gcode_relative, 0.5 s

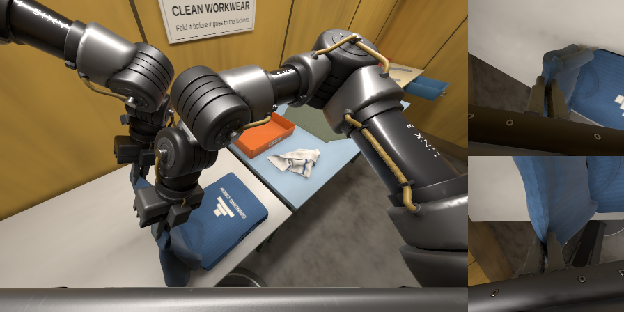R 234 155 1151, -31 39 -87, 53 -68 -50, 7. L 367 258 1151, -31 39 -86, 53 -68 -50, 7. Base. Head 0 48. Camera 129 0 1506, 67 0 -74, 0 -100 0

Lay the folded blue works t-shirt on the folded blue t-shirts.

T1 G91 G1 X34.6 Y-47.1 Z-25.2 A-1.6 B-1.6 C-0.1 S5.0
T2 G91 G1 X35.4 Y-46.3 Z-25.4 A-1.6 B-1.5 C-0.1 S4.5
